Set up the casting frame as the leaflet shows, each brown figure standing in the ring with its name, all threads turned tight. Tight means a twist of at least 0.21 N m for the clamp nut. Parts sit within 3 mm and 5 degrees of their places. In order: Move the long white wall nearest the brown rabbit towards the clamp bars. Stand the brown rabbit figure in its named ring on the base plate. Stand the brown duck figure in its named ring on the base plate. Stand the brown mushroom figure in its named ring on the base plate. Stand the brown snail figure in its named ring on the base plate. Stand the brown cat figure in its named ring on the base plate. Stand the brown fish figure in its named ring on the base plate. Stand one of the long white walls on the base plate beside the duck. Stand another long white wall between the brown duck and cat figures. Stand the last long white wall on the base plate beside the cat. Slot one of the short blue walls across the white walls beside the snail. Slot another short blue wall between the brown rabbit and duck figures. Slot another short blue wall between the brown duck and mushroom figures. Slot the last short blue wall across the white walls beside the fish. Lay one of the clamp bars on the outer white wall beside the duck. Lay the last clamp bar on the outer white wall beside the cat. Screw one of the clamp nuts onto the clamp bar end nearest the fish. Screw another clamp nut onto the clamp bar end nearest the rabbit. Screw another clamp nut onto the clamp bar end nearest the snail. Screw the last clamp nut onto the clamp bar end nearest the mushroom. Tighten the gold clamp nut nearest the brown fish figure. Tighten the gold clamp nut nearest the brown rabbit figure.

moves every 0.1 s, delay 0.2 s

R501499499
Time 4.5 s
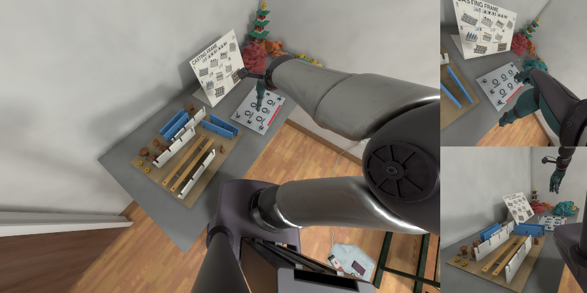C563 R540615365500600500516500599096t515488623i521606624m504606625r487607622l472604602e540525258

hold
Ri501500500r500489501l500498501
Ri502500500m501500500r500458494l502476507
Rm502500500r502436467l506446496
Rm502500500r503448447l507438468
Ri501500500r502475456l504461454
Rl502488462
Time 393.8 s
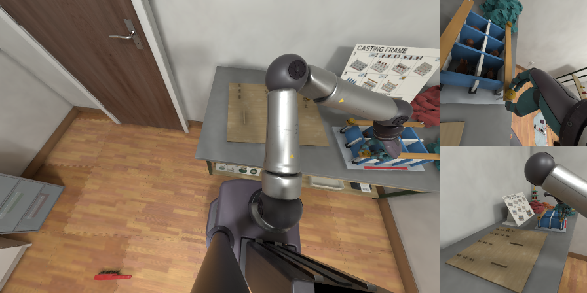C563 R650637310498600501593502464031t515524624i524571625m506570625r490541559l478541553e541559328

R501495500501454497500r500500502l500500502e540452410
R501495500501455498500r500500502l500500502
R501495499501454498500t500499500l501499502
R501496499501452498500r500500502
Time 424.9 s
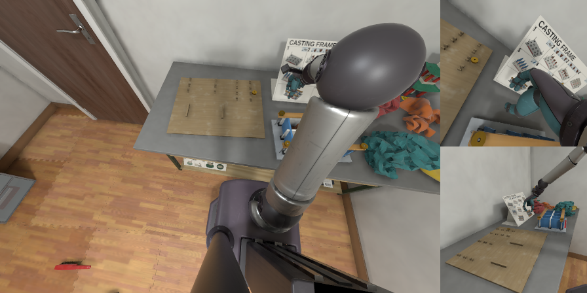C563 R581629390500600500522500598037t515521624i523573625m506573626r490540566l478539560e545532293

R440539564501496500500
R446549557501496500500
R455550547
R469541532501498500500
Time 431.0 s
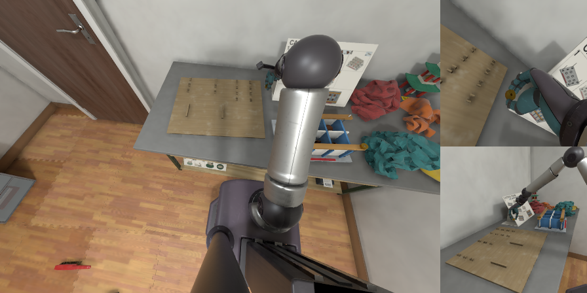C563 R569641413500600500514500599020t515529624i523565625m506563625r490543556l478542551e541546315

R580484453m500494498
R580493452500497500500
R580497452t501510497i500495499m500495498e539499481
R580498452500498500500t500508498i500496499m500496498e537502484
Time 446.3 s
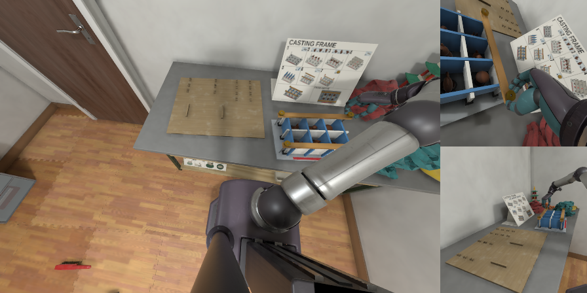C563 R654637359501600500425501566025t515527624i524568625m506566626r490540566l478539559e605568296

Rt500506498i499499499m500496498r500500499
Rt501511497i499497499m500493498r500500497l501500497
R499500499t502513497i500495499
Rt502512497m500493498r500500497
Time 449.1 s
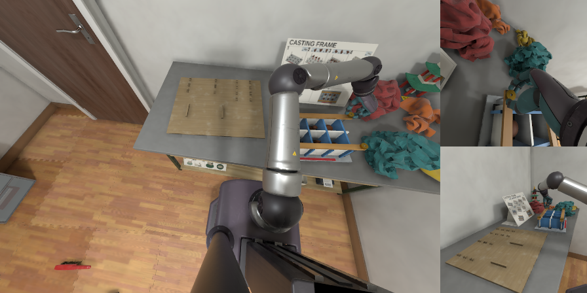C563 R654637359499600501586501449020t516530624i524565625m506564626r490543556l478542551e547576337

R499499499499529500500t500498500i500502500m500502500
R499498499499493501500t500496500i500504500m500504500
R498497498500462501500t500494500i500506500m500507500r500499501l500500501
R498497498500440500500t500494500r500498504l500500503
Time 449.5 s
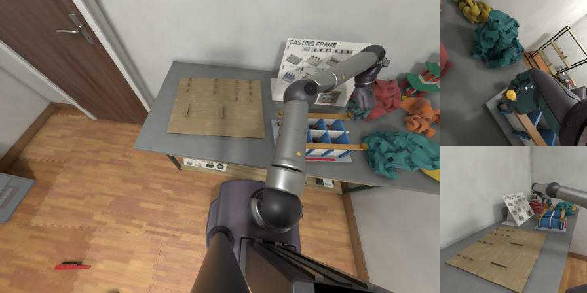C563 R654637359501600500537500407022t516529625i525566625m507565626r490543556l478542551e564588338

R497498497500428500500t499496500i499502500m500503500l500499503e437452491
R498499498499423499500r500499507l501498505
R499499498499422498500r500499505l500499503
R499498499500426498500r500500504l500500503
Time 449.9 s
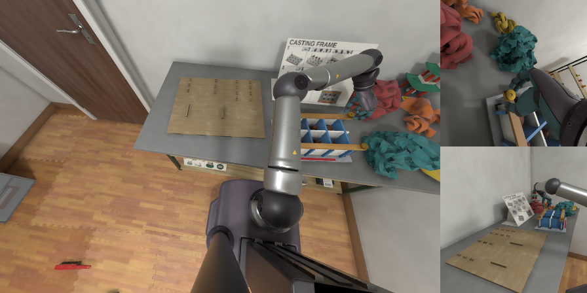C563 R654637359499600501577502436034t515523624i524572625m507572626r490541559l478541553e550579338

R500497499500431498500r500500502l500500502
R500495499501438497500r500500502
R501495500501444497500
R500494500502447498500l500500501
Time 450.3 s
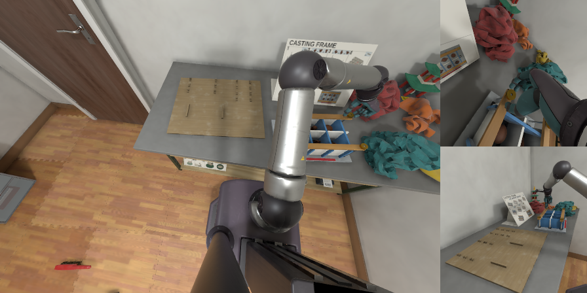C563 R654637359497600499599503511035t515522624i523571625m507572626r490541564l478540557e549557325

R501495500501447498500r500500501e560478438
R501495499502442499500e562491444
R501495499502436499500l501499501
R501496498503429499500
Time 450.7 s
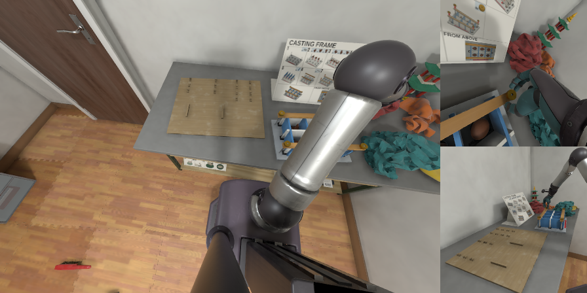C563 R654637359498600498576502565035t515522624i523571625m507572626r490540566l478540559e566543304

R502497498503423500500
R502498497503420500500
R501499495502419501500t500502500i500498500m500497500
R501500495502423501500t500505500i500496500m500494500
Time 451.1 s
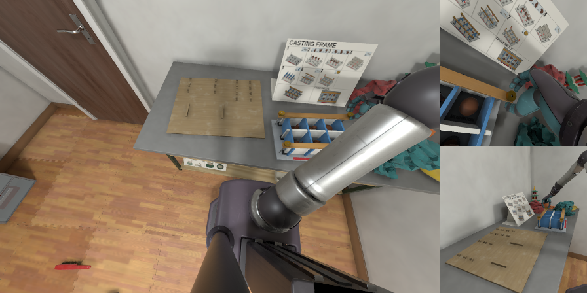C563 R654637360500600498513502599035t515522624i523571625m507572626r490540566l479539560e585546292

R500501497501429501500i500496500
R500502499501439501500t500505500i500496500m500494499
R499502499500458501500t500504500i500495500
Rt500499500m500497500
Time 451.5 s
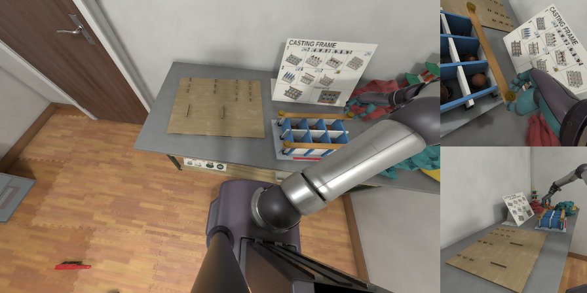C563 R654637359501600500435501576027t515526624i523568625m507567626r490540566l479539560e603564294

Rt500503499i500500499m500499500
Rt500508498i500499499m500497499r500500498l500500498
Rt501514497i499497499m500495498r500500497
Ri499496499l501500497
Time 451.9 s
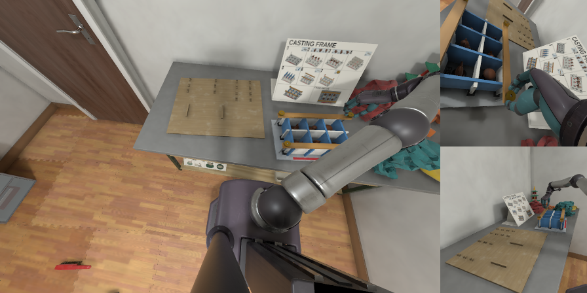C563 R654637359500600500412500548023t515526625i524565625m506564625r490540566l479539560e608577299

R499499499500504500500i499495499m500494498r500500497l501501497
R499499498500520500500t501512497m499493498r500500497
R498499497500537500500r500500497l500500498e482451480
R498499497500554500500r500500497l500500498
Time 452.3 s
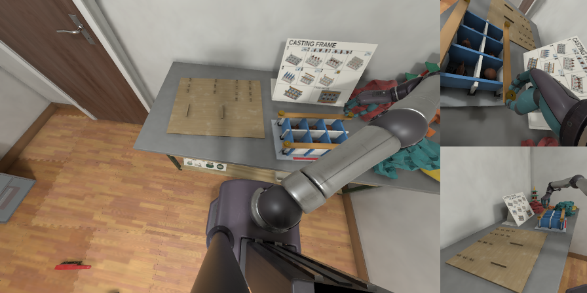C563 R654638359500600500412500548020t515529624i523564625m507564625r490540563l479539557e608578300

R499499497500566500500
R499499497500574499500t503512497r500501497l500501498
R499498497501578499500
R499498497501579499500
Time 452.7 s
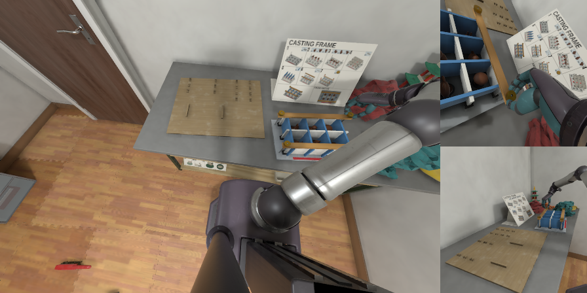C563 R654638359500600499444500583020t514529624i523564625m506563625r490540560l479540554e601561293

R499497498501577499500r499501498l500501498e436463514
R499497499501572499500
R499497499501565499500
R499497500501559499500
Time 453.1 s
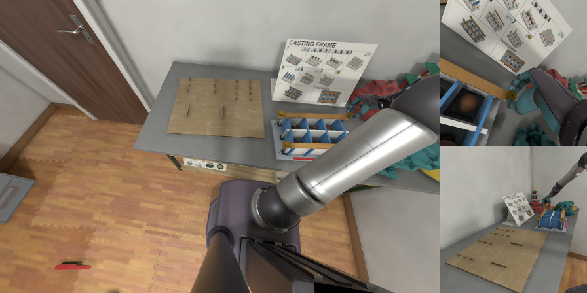C563 R654638360499600499514501599020t514529624i523564625m506563626r490541558l479540553e584545292

R499497500500553498500t502511497i500494498r500502499
R498496501500551498500
R498496501500552498500
R498496501500557498500e438561572
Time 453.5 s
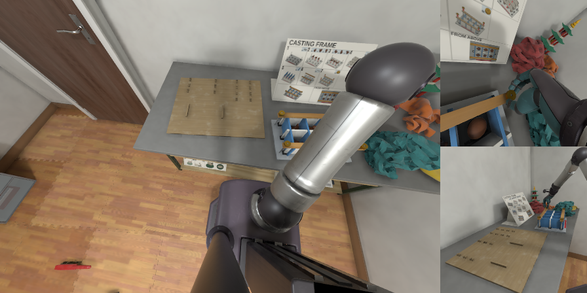C563 R654638359498600500579502561020t515530624i523565625m506563626r490542556l478541551e566543305

R497497501499564498500
R497498501499570498500
R497499500499575498500
R498500499499578498500
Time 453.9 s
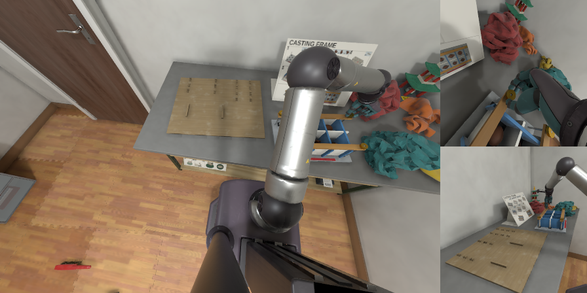C563 R654638359498600501600502505019t516530624i524565625m506563626r490543556l478541551e548558327

R498500499499580499500
R499499498499573499500t500506498i499496499m500496498
R499499499499554500500t500501500i500499500m500499500
R500498499499525501500t500498500i500502500m500502500
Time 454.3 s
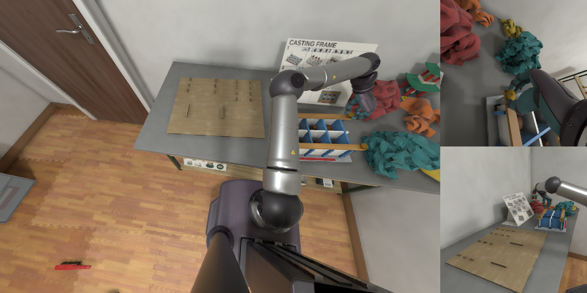C563 R654638359500600501571501430019t516530624i524565625m506563626r490543556l478541551e551582339

R499497499500489501500t500497500i500504500m500504500e489497502
R499497498500459501500t500494500i500507500m500508500r500499501l500499501
R498497498500438500500i500505500m500507500r500499502l501498503
R498498497500427500500i500502500r500498506l500498505
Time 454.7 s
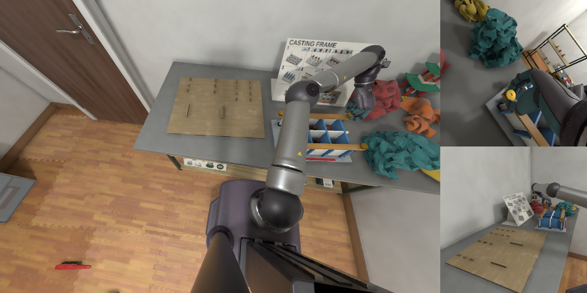C563 R654638359500600500539500408024t515527624i524567625m506565626r490543556l478541551e564588338

R498499498500422499500i499500500m501501499r500499504
R498499499499422499500r500498506l500500502
R498498499500426498500r500499505l500501503
R499497500500432498500e533426437
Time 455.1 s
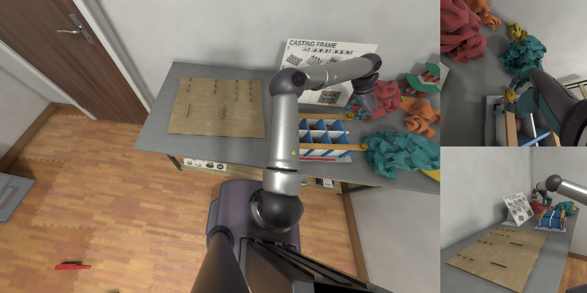C563 R654637359498600501589502455034t515522624i524571625m506572626r490541560l478539555e547574336

R500496500501439498500
R501495500501445497500r500500501l501500501
R501494500502447498500
R501494500502446498500l501500501
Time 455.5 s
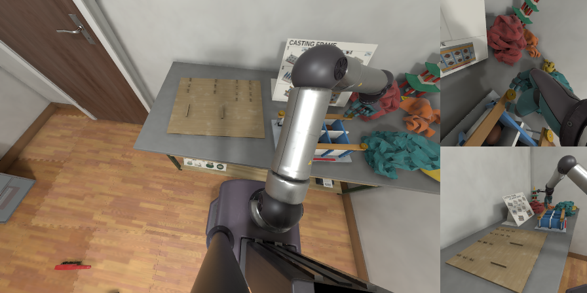C563 R654638359497600499596503529034t515522624i523571625m507572625r490540565l478540558e553551319

R501494499502441498500l500499501e563491443
R501495499502434499500e564505453
R501496499503427499500e565519466
R501497499503422500500
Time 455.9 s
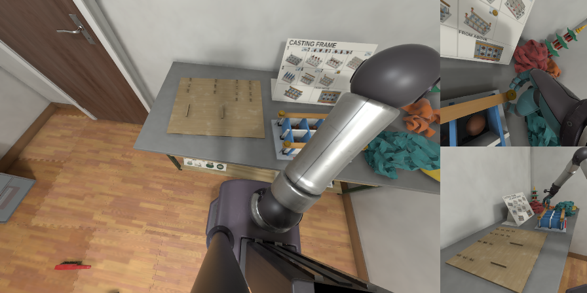C563 R654637359499600498564503577034t515522624i523571625m507572625r490540566l479540559e572542300

R501498497503419500500
R501499495503419501500t500505500i500497500m500496500
R501500495502423501500i500491500
R501501497501430501500m500496500
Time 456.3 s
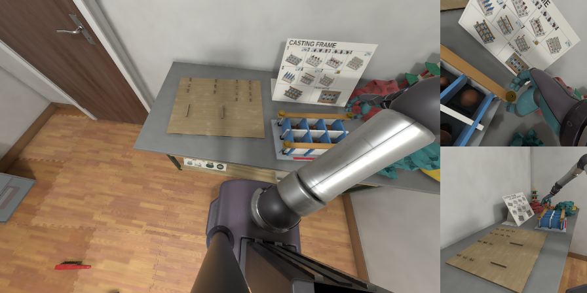C563 R654637360500600498488502599034t515522624i523571625m507572625r490540566l478539559e591550292

R500501499501441501500t500504500i500496500m500496500
R499501500500461501500t500504500m500496500
R499500499t500499500i500501500m500496500
Rt500503499i500498500m499500500
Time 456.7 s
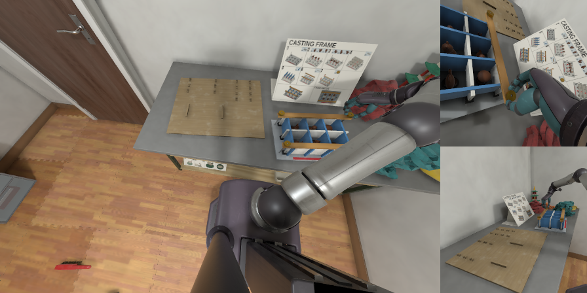C563 R654638359501600500422501562024t515527624i524564625m507567625r490540566l478539559e606570297

Rt500509498i500496499m500498499r500500498l501500498
Ri499495499r500500497
Ri499496499m500498499l501501497
R498499499500506500500t499509498i499495499m500497499r500500497
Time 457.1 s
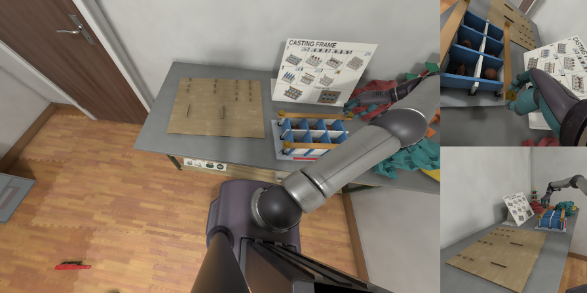C563 R654638359500600499412500547022t516528624i524564625m506565625r490540566l479539559e608578300

R498499499501523500500r500500497l501500498
R499498498501540500500m500496499l500500498e481448478
R499498498501557500500r500500497l500500498
R499498498500568499500t501510498l500500498
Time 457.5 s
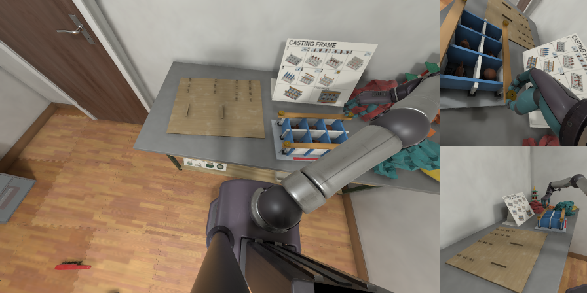C563 R654638359500600499415500553021t515528624i523563625m506565625r490540562l479540556e607575299

R500498497500575499500r500501497l500501498
R500498497500578499500t502511497l500501498
R500497498501578499500t502512497i499495499m500495498r500501498l500501498
R500497499501576499500r500501498
